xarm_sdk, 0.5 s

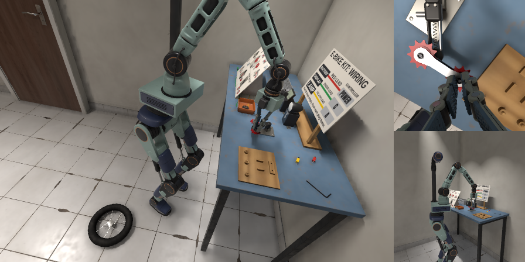R 446 67 101, 0 0 -100, 94 -33 0, 9. Base. Camera 494 -709 662, -31 68 -66, 86 50 11
arm.set_servo_cartesian([445.9, 67.1, 101.4, 180.0, 0.1, 70.5])
arm.set_gripper_position(57)
base.move(0.0, 0.0, 0.0)

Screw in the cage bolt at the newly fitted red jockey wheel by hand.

arm.set_servo_cartesian([446.3, 66.9, 100.4, 179.3, 0.2, 20.8])
arm.set_gripper_position(0)
base.move(-0.1, 0.1, 0.0)
